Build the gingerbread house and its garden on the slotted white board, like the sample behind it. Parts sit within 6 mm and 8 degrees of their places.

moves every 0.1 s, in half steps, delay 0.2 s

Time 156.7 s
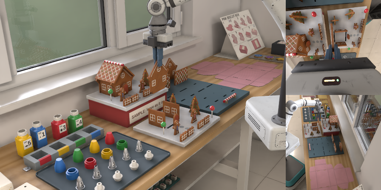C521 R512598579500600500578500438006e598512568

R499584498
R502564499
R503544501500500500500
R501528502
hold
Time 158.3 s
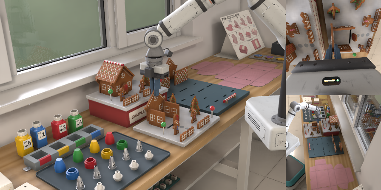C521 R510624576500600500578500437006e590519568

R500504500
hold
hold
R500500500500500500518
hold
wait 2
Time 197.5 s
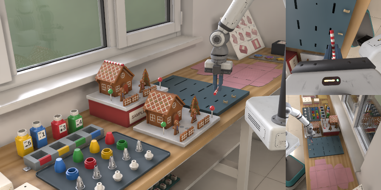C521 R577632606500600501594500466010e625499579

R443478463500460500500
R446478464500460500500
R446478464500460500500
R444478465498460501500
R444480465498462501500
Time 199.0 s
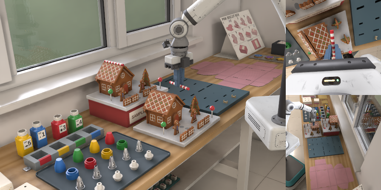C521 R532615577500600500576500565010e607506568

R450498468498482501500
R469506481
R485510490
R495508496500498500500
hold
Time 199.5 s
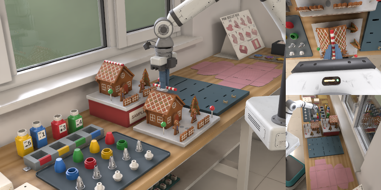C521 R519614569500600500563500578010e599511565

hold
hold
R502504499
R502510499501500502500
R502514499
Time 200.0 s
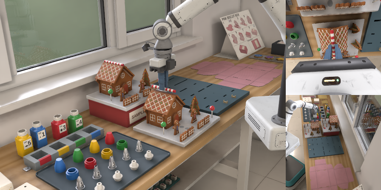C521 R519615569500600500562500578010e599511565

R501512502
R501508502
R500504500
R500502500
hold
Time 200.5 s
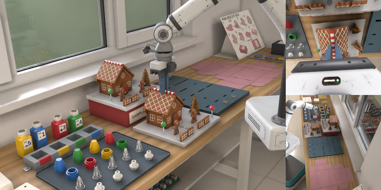C521 R519618569500600500562500578010e598512565

hold
hold
R500498500500500500530
hold
hold
hold
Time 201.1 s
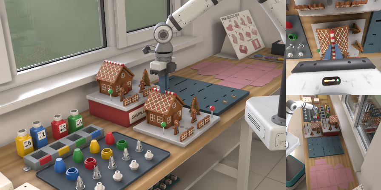C521 R519618569500600500562500578017e598512565

hold
hold
R500498500
R500482500
R502458499
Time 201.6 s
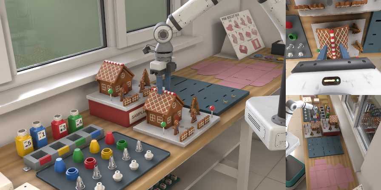C521 R519618569500600500562500578040e598512565

R511430491
R523414480
R544418464
R561436453
R566462450
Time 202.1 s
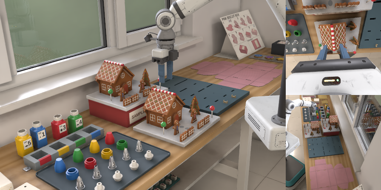C521 R523601565499600500562500578040e608505563

R555478456
R542490468
R527494478
R513498491
hold
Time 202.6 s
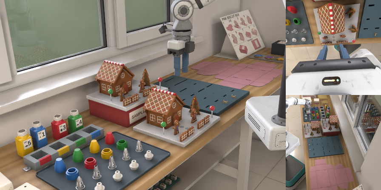C521 R536595555499600500562500578040e621500560

R500500500
hold
hold
hold
hold
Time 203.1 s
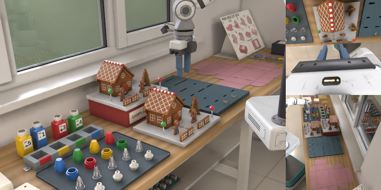C521 R537595555500600500562500578040e621499560

hold
hold
hold
hold
hold
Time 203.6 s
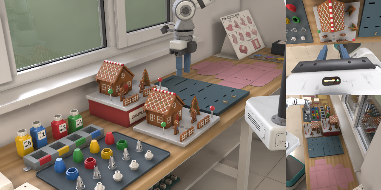C521 R537595555500600500562500578040e621499560

done
